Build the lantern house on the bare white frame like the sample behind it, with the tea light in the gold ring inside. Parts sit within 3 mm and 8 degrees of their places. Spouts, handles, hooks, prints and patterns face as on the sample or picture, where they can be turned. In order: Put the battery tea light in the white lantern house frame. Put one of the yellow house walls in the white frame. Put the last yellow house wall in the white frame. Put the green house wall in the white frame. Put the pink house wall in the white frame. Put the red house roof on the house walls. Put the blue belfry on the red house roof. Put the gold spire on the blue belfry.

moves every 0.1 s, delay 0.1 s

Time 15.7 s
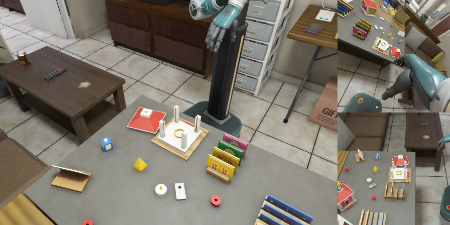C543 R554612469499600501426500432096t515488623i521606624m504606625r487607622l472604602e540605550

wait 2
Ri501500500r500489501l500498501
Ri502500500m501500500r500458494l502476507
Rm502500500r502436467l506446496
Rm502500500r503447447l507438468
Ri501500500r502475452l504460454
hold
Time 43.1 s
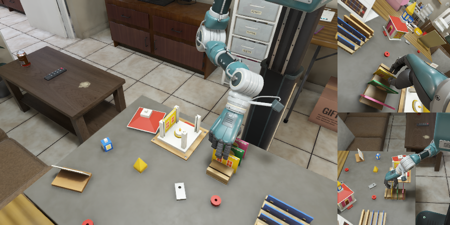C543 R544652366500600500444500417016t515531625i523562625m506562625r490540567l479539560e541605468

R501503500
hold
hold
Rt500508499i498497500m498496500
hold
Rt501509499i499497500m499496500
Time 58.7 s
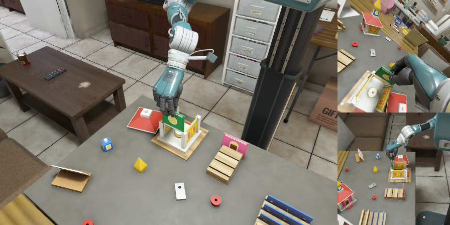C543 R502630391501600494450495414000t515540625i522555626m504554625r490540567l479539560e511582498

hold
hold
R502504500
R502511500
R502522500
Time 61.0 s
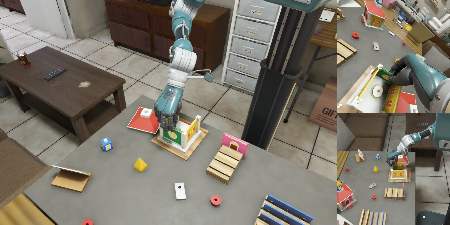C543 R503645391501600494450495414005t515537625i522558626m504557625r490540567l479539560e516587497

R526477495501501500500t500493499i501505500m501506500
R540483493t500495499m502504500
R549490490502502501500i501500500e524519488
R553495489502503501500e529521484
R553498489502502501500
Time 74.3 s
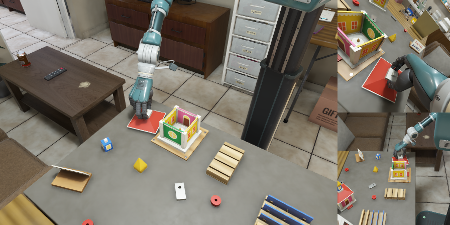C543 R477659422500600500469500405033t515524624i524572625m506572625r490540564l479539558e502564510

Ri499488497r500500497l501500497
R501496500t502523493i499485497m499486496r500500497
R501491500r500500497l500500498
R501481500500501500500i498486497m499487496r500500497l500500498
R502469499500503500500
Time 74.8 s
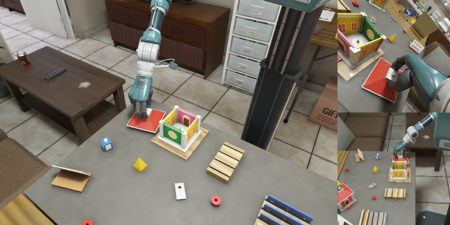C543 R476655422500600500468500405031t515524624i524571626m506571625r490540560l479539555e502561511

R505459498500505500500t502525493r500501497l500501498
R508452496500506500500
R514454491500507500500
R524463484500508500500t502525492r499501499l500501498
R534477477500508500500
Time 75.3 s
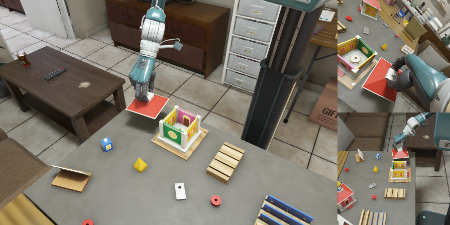C543 R483632418500600500457500410032t515524624i523571626m506571625r490541557l479541552e502554517

R540490473500507501500
R542496471500507501500r500501499l500501499e518544483
R543499472500508500500
R537500475500506500500
R530502480500503500500
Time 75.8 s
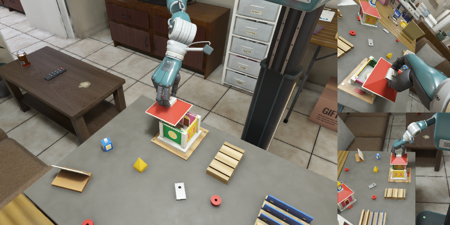C543 R504630404500600500445500416031t515524624i523571626m506571625r490542556l478542551e513577507

R520504487500502500500
R511505494
R505505498
R502503499
hold
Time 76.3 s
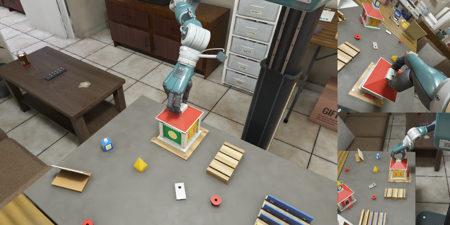C543 R509632400500600500444500417031t515524624i523571626m506571625r490542556l478542551e517583503

hold
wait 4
R502500500
R502502500499499500500
R503503500
R502503501
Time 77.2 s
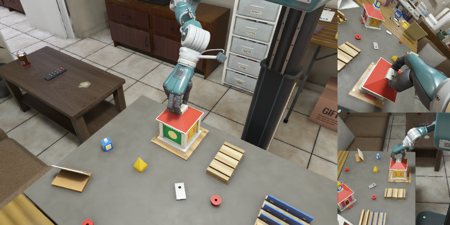C543 R510633400500600499445499417031t515524624i523571626m506571625r490542556l478542551e517583504

R502504500
R501505500
R501505500
R501505500
Rt501524493r500501499
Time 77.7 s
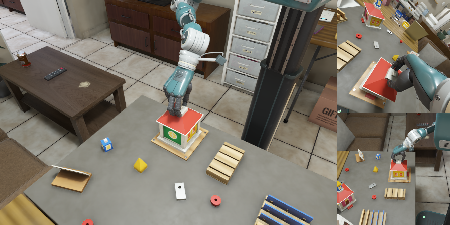C543 R510636400500600499445499417031t515524624i523571626m506571625r490542556l478542551e518583504

R501501500
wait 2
R501500500500500500500t501513497i500493498m500494498
Rt500499500i500499500m500499500
Ri500501500m500501500
Rt500499500i500502500m500502500
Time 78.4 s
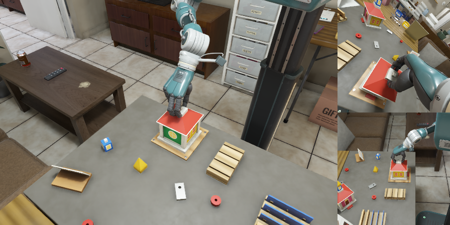C543 R510636400500600499445499417035t514522624i524572626m506572625r490543555l478542551e518583504

Rt500499500i500503500m500502500
R502499499t500498500i500503500m500503500
R501494499t500493500i500505500m500506500r500498504l500498503
R499487499t500494500m500505500r500499503
R491481498500501500500t501496500i500502500m500502500r500498507l501498506
R480480496500502500500r500500504l500500504
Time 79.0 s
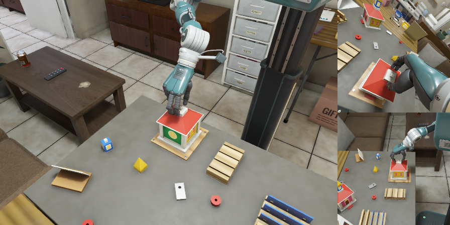C543 R508631400500600499444499417047t514516624i524578626m506578625r490541559l478540554e516582504

R466486493500504500500r500499503l501500503
R455494491500506500500r500500502l500500502
R450499490500508500500t500501500r500500502
R450501490501508500500r500500502l500500502
R451504490501508501500r500500502e486499483
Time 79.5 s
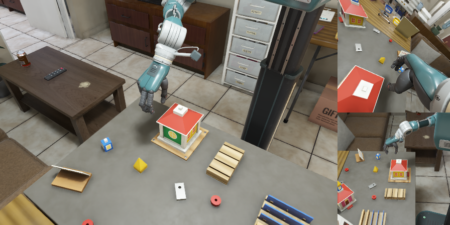C543 R484628395501600499435500424046t515516624i524577626m506577625r490541564l478540558e508581497

R452506490500508501500
R453509491500508501500r500500502l501499501
R453512491500508501500
R454517491500508501500
R458523491500508501500
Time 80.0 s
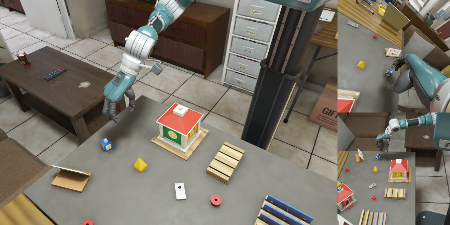C543 R457634390501600500424500435046t515516624i524577626m506577625r490541566l479539560e503582485

R465531493500508501500
R473536494500507501500
R484534496500505501500
R493529499
R499519500500501501500
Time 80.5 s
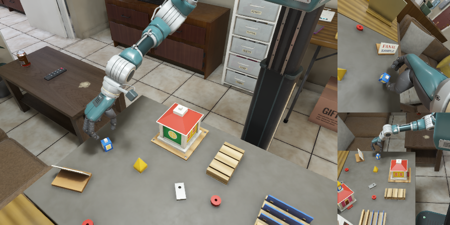C543 R444652388501600500418501443046t515516624i524577626m506577625r490541566l479539560e504587473

R501510500
R502504499
R501502500
hold
hold
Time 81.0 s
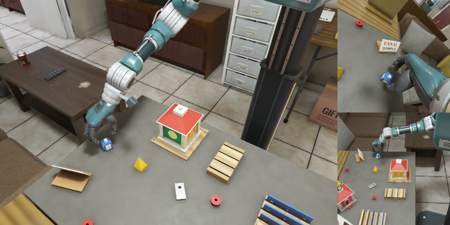C543 R444655388500600500418500443046t515516624i524577626m506577625r490541566l479539560e505588472

R502499500
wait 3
R501504500
R500510501
R501516501
R501519500
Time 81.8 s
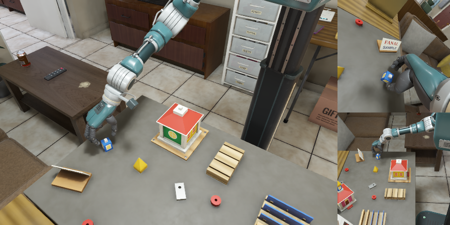C543 R443658388500600500417500444046t515516624i524577626m506577625r490541566l479539560e505589471

R501517500
R501511500
hold
R502501500
hold
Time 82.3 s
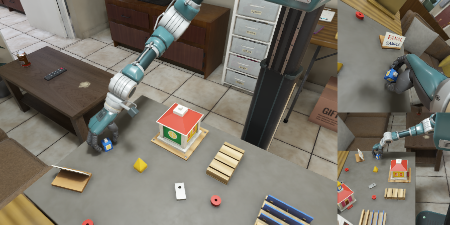C543 R443665388500600500418500443046t515516624i524577626m506577625r490541566l479539560e507590469

hold
Rt500503500i500497500m500497500
Rt500508500i500491500m500492500
Rt500512500i500488500m500488500
Rt500511500i500488500m500488500
Rt500504500i500494500m500495500
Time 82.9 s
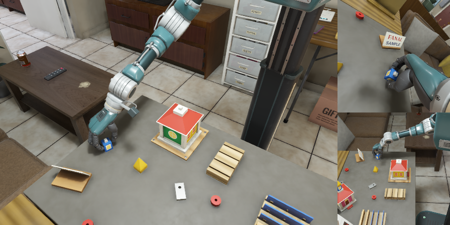C543 R443665388500600500418500443027t515525625i524567626m506567626r490541566l479539560e507590469

Rt500504499i500497499m500499499
Rt501515496i499494498m500495498r500500497l500501498
Rt502524492i498490496m500491496l500500497
R501498500t503526491i498488496m500489495l501500497
R501493500i498486496m500487495r500500497l501500497
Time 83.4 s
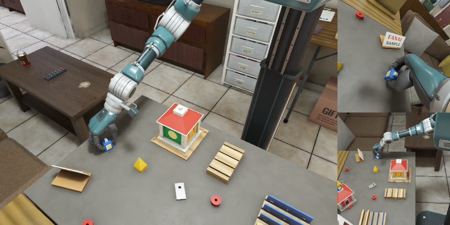C543 R443665388500600500418500443024t515527624i523566625m506567625r490540564l479539557e507590469

R501486500i498485496
R503474500500504500500r500500497l500500498e495495509
R505464501500508500500r500500497l500500498
R509460501500512500500
R513460502500516500500t502525491r500500497l500501498
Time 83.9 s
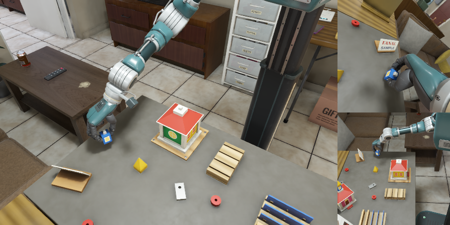C543 R445650388500600500412500453024t515527624i523566626m507566625r491540560l479539554e506589473

R518462503500518500500
R522464504501518500500
R527468505501518500500r499501498l500501499
R531472505500518500500
R535477506500519500500e512509494
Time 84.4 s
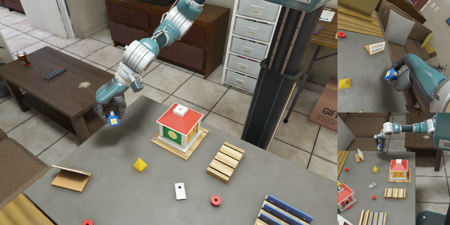C543 R457632391500600499401499485024t515527624i523566626m507566625r490541557l478541552e511593473

R537480506501519499500
R539485506501518499500t503525492m499487495r500502499l500501499
R540488506501518500500
R541491507501518500500
R542493507501518499500
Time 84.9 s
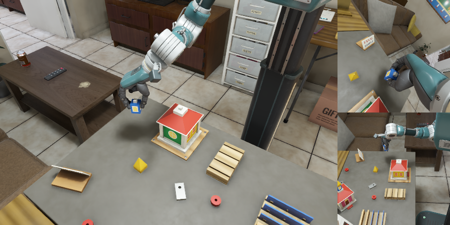C543 R478623395500600500402500519024t515527624i523566626m506566625r490543556l478542551e521599468

R539495505500516499500e529513485
R535497504500514500500e556519477
R535499505501515500500e577519470
R540500507501517500500e580511470
R540501507501515500500e567503479
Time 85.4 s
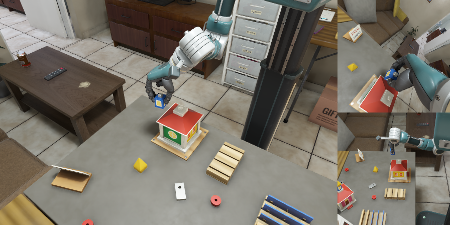C543 R498622398500600499412500548024t515527624i523565626m506566625r490543556l478542551e552607456

R536503507501510500500e549499491
R527504505501505500500e530498500
R516505503500502500500e514499504
R508505501e504500504
R503504500e499500502
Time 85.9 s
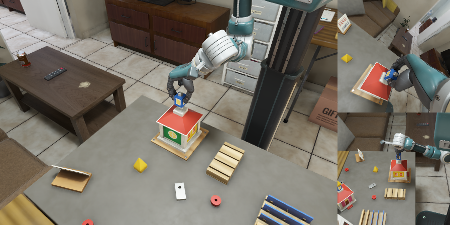C543 R510624400500600500417500556024t515527624i523565626m506566625r490543556l478542551e567606455

hold
hold
hold
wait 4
R501501499500500501500e495500504
R501503499500500502500e493501506
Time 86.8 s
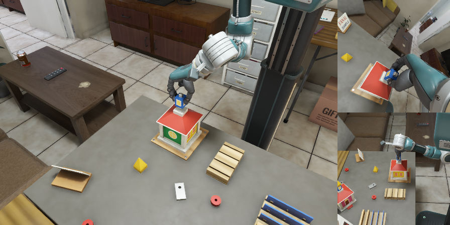C543 R510625400500600500417500556024t515527624i523565626m506566625r490543556l478542551e566606456

R501504500e495501505
R501504500e497501504
R501504500e496500503
R501504500e496500504
R501504500e496500504
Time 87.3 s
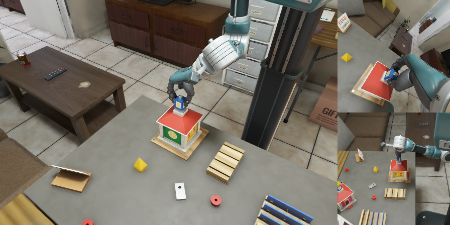C543 R510627400499600500417499556024t515527624i523565626m506566625r490543556l478542551e564607458

R502504500e497501503
R502506500
R501507500
R501507500
hold
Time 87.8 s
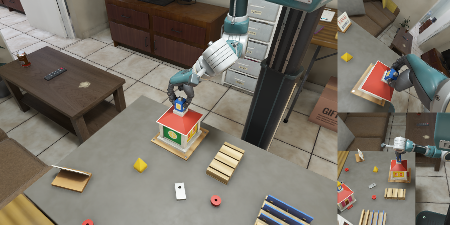C543 R510629400498600500417499556024t515527624i523565626m506566625r490543556l478542551e563607459

R502502500
hold
R501501500
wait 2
R502500500t501514497i500492498m499493498
Rt500501500i500499500m500499500
Rt500499500i500501500m500501500
Rt500499500i499502500m500502500
R501500499t500499500i499502500m500502500
R501498499t500498500i500502500m500502500
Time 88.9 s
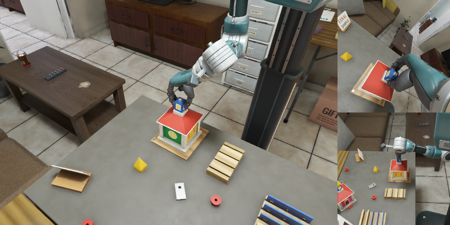C543 R510629400499600500417499556028t515524624i523568626m506568625r490543556l478542551e563607459

R501493500t500492500i500508500m500508500r500499502l500499501
R500488499t500492500i500509500m500509500r500498506l501498505e506499492
R496480495m500507500r500499505l500498504e511498480
R490476488r500499503l501498506e508497469
R479484477500501500500r500498503e491496463
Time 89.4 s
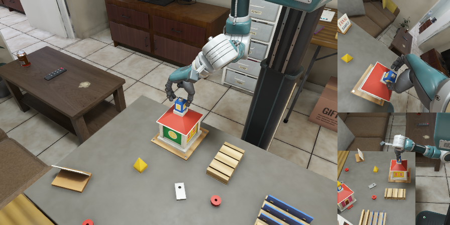C543 R508622399499600500417499556045t515517625i523577626m506577625r490541561l478540555e566606451

R469495468500502500500r500498504l501499504e473496463
R464503464500502500500e462495467
R464508464500502500500e457492472
R466513466500502500500r500501501e455490479
R468519468500502500500r500501501e454489484
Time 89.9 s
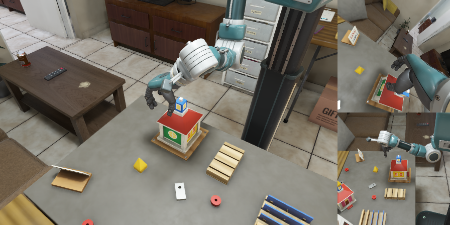C543 R490622381500600501419499559046t515516625i523577626m506577625r490539565l479539559e546603434

R472528472499503500500r500501501e457488489
R477536476499503500500e462487492
R483542482499502500500e470488494
R489545488500502500500e483492493
R495540494e491495495
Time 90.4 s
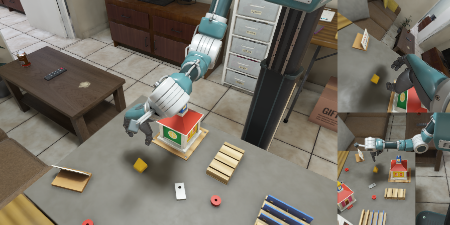C543 R477640368500600501422500563047t515516625i523577626m506577625r490540566l479539559e529596428

R499531498499501500500e493496498
R500519500e495497500
R501511501
R502505500
hold
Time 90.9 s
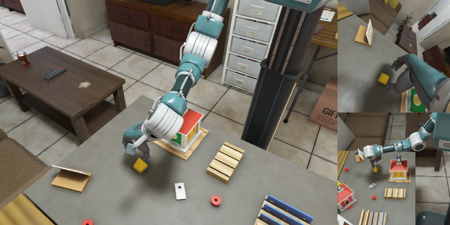C543 R475653367500600500423500564047t515516625i523577626m506577625r490540566l479539559e527595427

R501500500
hold
hold
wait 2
R502503500
R502509500
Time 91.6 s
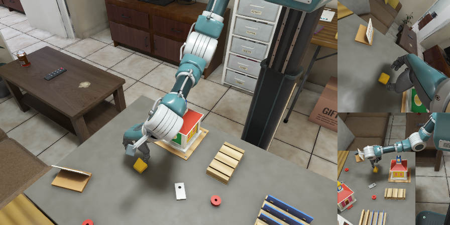C543 R476654367500600500423500564047t515516625i523577626m506577625r490540566l479539559e527595427

R501518500
R501524500e497496495
R501524500e493495495
R501520501e495495495
R501515501e497496495
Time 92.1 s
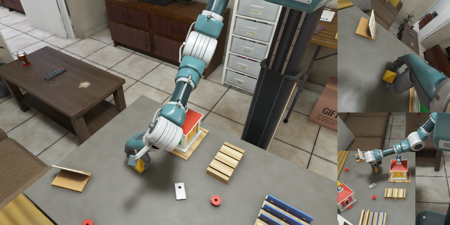C543 R476666367500600500423500564047t515516625i523577626m506577625r490540566l479539559e526594425

R501509500e497497496
R501504500e498498497
hold
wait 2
Rt500506500i501493500m500494500
Rt500512500i501487500m500489500
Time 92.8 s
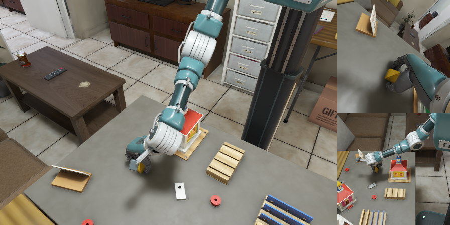C543 R475668367500600500423500564045t515517625i523576626m506576625r490540566l479539559e525593424

Rt500512500m500488500
Rt500505500i500493499m500495500
Rt500504499i499495499m500498499
Rt501515496i499491497m500494497r500500498l500501498
Rt502525492i498487496m500490495r500500497l501500497
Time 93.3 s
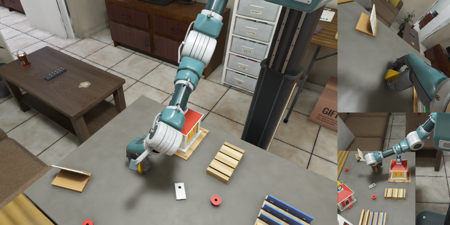C543 R476668367501600500423500564030t515523625i524567626m506568625r490540565l479539559e525593424

Rt503527491i498486495m500489495
R501496500t503527492i498485496m499488496r500500497l501500497
R501489500r500500497
R502478500t503526492l500500498
R502464501500499501500r500500497l500500498
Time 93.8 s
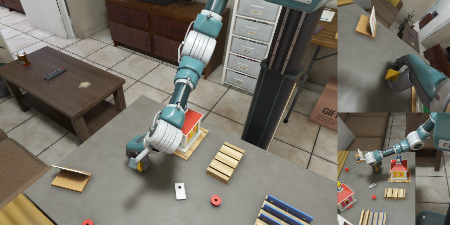C543 R476664367501600500423500564028t515524624i524566626m506567625r490540561l479539555e525594426

R504453503500498500500
R507448506500498500500r500501497l500501498
R510447509500498500500e492502516
R514447512501497500500e496503514
R519451514500497500500t504527491r499501499l500501499e529513503
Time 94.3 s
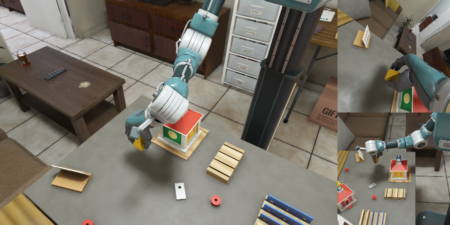C543 R479636371500600500420500561028t515524624i524566626m506567625r490541557l479540552e522596436

R523457519500498500500e562519493
R528464526501499500500e570515492
R532471532501498500500t503526492i497485495r500501499l500501499e564510499
R535478536501498500500e557508509
R538486539501498500500e550506519
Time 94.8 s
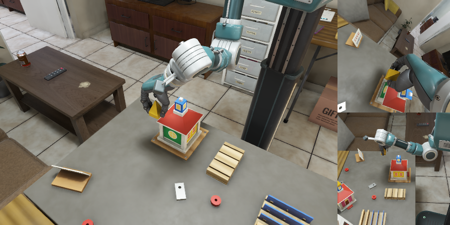C543 R495618385501600499418501557028t515524624i524567626m506567625r490542556l478542551e555604436

R537493537501498500500e543504526
R533500531
R526503523
R515505513e510501519
R507506506e501501512
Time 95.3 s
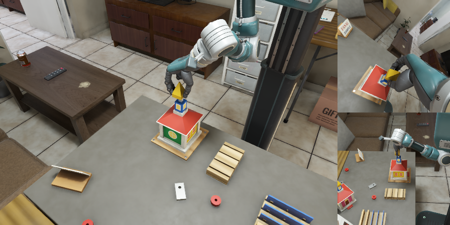C543 R509617400501600500417501555028t515524624i523567626m506567625r490542556l478542551e571605449

R503505502501500500500e499501506
hold
hold
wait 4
R501500499
R501501499499500501500
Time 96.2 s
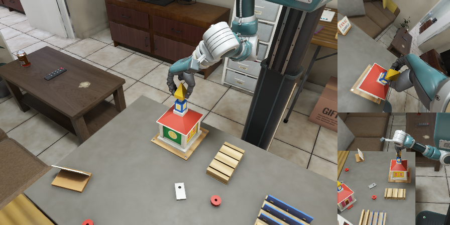C543 R510619401501600500417500555028t515524624i523567626m506567625r490542556l478542551e570605451

R501502499e496502505
R501503500e494502505
R501504500e496501504
R501504500e497501504
R502504500e497501504
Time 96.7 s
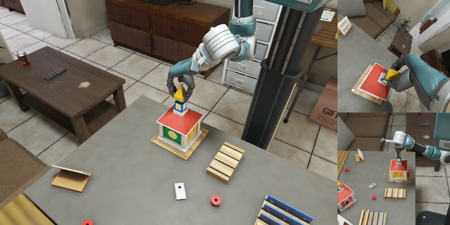C543 R510620400500600500417500555028t515524624i523567626m506567625r490542556l478542551e568606453

R502504500e497501504
R501505500e497500504
R501505500e497500504
R501505500e496501504
R501506500e496501504
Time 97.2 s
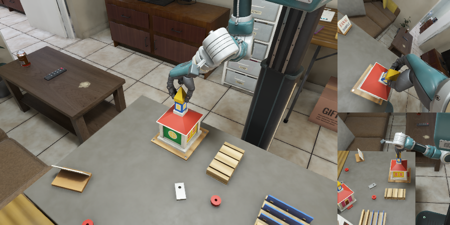C543 R510623400500600499417500555028t515524624i523567626m506567625r490542556l478542551e567606455

Re498501503
R502501499
R502500499t502526492m500489496r500501500
hold
hold
R501500500t501516496i499491498m500493498
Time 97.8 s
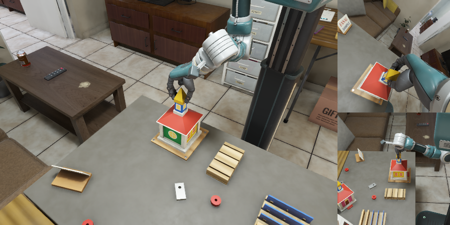C543 R510623400500600500417500555030t515523625i524567626m506568625r490543556l478542551e566607455

R501499500t500503500i500498500m500499500
Rt500499500i500501500m500501500
Rt500499500i500501500m500502500
Rt500499500i500502500m500502500r500499500
R501499499t500498500i500503500m500502500e504499498
R501494500t500494500i500509500m500507500r500498502l500499502e508498494
R502486500t500491499i500511499m500510499r500497503l501498503e511498489
R502474499t500493500m500508500r500499506l501498505e516496478
